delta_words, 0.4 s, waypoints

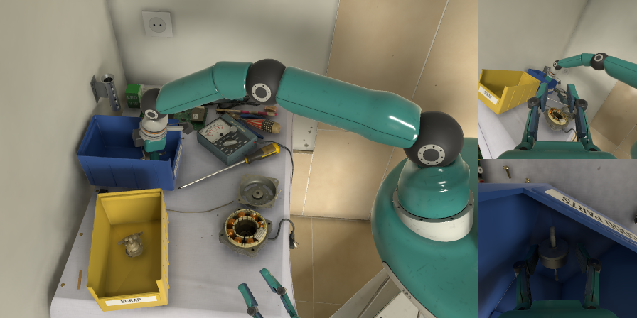R -251 942 825, -23 97 12, 36 20 -91, 65. L 26 744 360, -52 -22 83, 82 -39 41, 34. Camera 973, -1 75 66, 100 1 0

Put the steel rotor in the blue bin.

R right 1 down 1 near 1 tipaway 0 open 7 L right 0
